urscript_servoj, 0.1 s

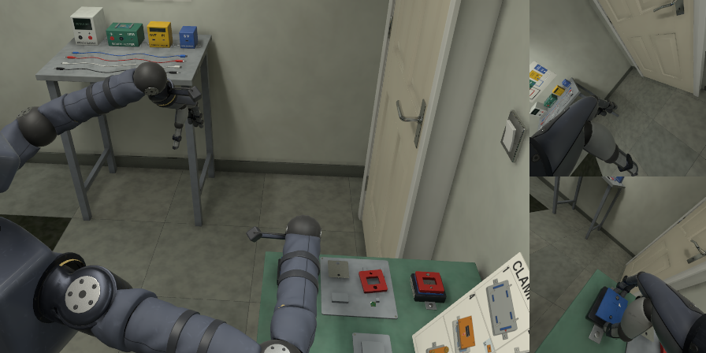R joints 119 93 -117 109 92 -55 -5, 470 -439 37, 0 0 -100, 94 34 -1, 54, tips 15 11 125, 24 81 125, 6 80 125, -10 42 58, -22 41 52. L joints 103 -3 -69 65 58 -98 61, 604 -88 242, 0 0 -100, -100 0 0, 96, tips 15 12 123, 21 -106 124, 4 -106 125, -13 -107 122, -28 -104 102. Torso joints 582. Base. Camera -346 -717 916, 74 32 -59, 40 -92 0
servoj([2.0693, 1.6246, -2.0465, 1.8998, 1.6025, -0.9612, -0.0829]) # right
rq_move(111) # right
set_thumb([0.015, 0.011, 0.125]) # right
set_index([0.024, 0.081, 0.125]) # right
set_middle([0.006, 0.080, 0.125]) # right
set_ring([-0.010, 0.042, 0.058]) # right
set_little([-0.022, 0.041, 0.052]) # right
servoj([1.7940, -0.0561, -1.2015, 1.1275, 1.0200, -1.7133, 1.0618]) # left
rq_move(0) # left
set_thumb([0.015, 0.012, 0.123]) # left
set_index([0.021, -0.106, 0.124]) # left
set_middle([0.004, -0.106, 0.125]) # left
set_ring([-0.013, -0.107, 0.122]) # left
set_little([-0.028, -0.104, 0.102]) # left
set_torso([0.582])
set_base([0.000, 0.000, 0.0000])

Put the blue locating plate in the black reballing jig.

servoj([2.0649, 1.6258, -2.0491, 1.9015, 1.5996, -0.9555, -0.0825]) # right
rq_move(150) # right
set_thumb([0.016, 0.019, 0.124]) # right
set_index([0.023, 0.077, 0.125]) # right
set_middle([0.006, 0.077, 0.124]) # right
set_ring([-0.011, 0.042, 0.057]) # right
set_little([-0.021, 0.041, 0.052]) # right
servoj([1.7942, -0.0559, -1.2013, 1.1285, 1.0201, -1.7139, 1.0624]) # left
set_base([0.000, 0.000, -0.0001])
